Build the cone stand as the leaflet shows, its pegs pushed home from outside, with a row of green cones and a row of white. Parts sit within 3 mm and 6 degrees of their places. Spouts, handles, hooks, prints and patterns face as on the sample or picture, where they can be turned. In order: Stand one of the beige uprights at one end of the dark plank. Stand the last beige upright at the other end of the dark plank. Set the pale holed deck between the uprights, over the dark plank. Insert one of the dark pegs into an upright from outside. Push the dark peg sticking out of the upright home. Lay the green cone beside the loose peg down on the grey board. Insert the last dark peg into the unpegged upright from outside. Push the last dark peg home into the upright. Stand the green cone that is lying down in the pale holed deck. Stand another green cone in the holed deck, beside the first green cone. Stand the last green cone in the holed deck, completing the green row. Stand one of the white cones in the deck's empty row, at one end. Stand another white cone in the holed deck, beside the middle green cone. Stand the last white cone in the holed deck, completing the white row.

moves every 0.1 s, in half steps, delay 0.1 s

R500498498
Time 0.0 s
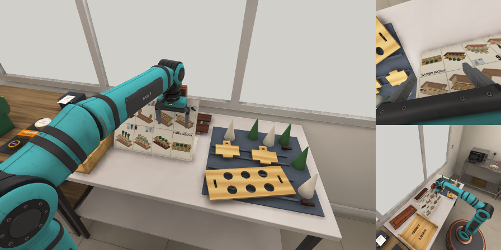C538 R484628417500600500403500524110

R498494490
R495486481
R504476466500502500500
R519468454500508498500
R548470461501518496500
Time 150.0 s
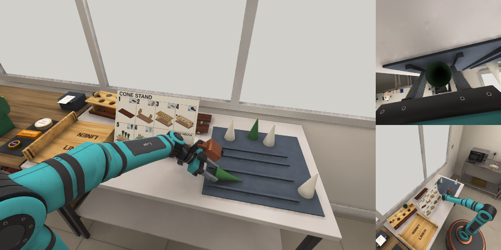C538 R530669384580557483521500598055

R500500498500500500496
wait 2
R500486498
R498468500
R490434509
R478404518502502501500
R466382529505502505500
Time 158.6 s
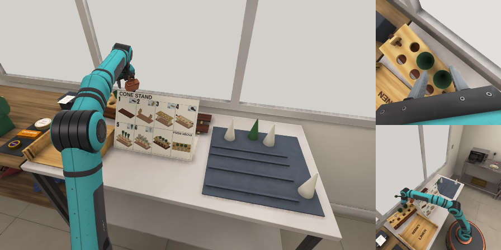C538 R409630515478591535578495563040

R630430471524468473500
R628432471525466471500
R627434471526466470500
R629438468525466468500
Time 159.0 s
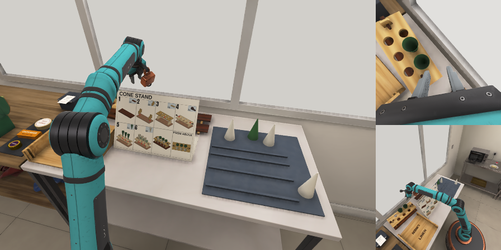C538 R429620511483589543565477573039

R629442468525466468500
R630446465525466466500
R630448463523466465500
R629452461524468464500
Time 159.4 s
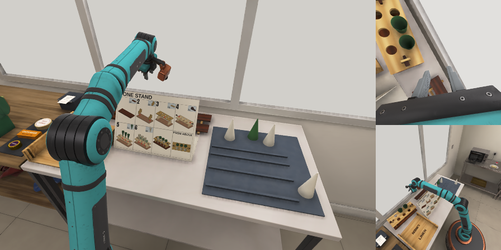C538 R448611506489585552545458579039

R631456460522468463500
R632462458522468463500
R631464456521470461500
R633468453521470460500
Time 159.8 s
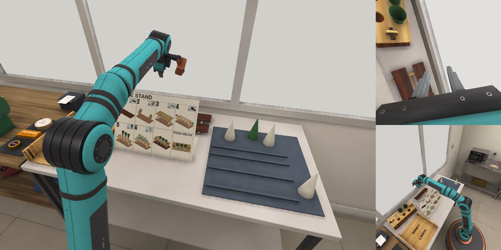C538 R468604501495580560521442579039

R631472452519470460500
R631474450520472460500
R631480449519472460500
R631484448519474457500
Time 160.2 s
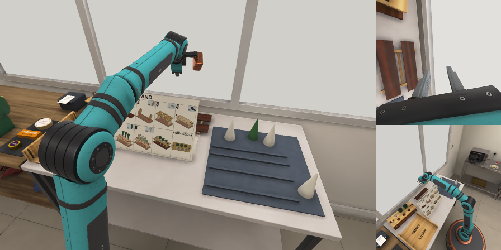C538 R489600494500574568495432574039

R631486446519474456500
R629490445517474455500
R630494443516476455500
R628500441516476455500
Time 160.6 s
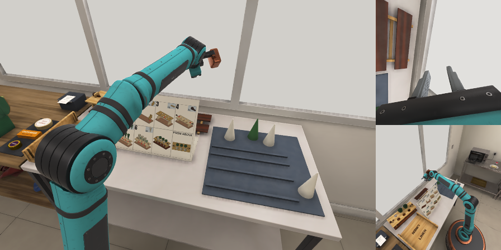C538 R511598485506565576467430563039

R628502441515478453500
R625510438516478453500
R623514438514480452500
R622522437513480452500
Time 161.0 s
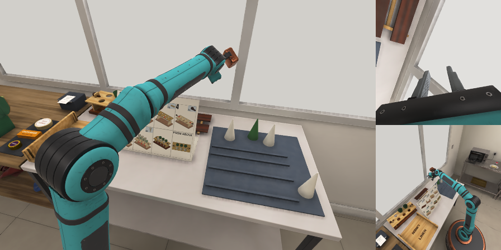C538 R529599478510558581446435553039

R618528437513482451500
R615540436512482450500
R610548434512484450500
R604558432512484451500
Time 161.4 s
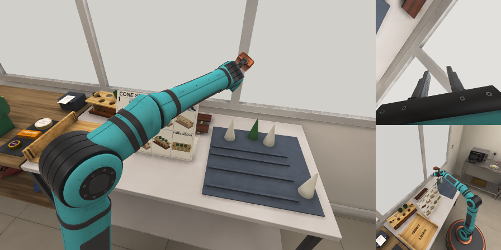C538 R549604467515547587424450541039

R598566433511486449500
R590576434510486448500
R583584435510488448500
R577596434510488451500
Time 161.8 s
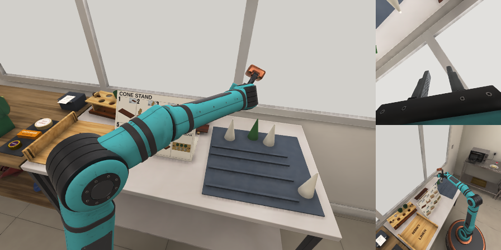C538 R563613458519539590411467533039

R574604434510490452500
R572610433507492459500
R572612435506496465500
R564606443503496476500
